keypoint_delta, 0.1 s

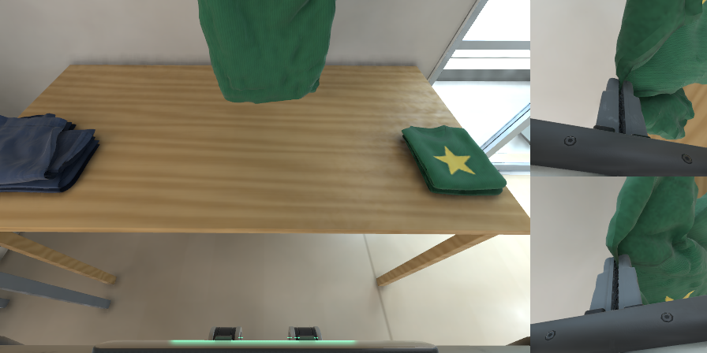R 146 19 624, 1 56 83, -1 83 -56, 3. L -147 18 626, 1 57 82, 0 82 -57, 3. Base. Head 0 54. Camera 512, 0 81 59, 100 0 0

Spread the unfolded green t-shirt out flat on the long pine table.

R500535512500498501500491507 L501536512499497503499488506 B500500500
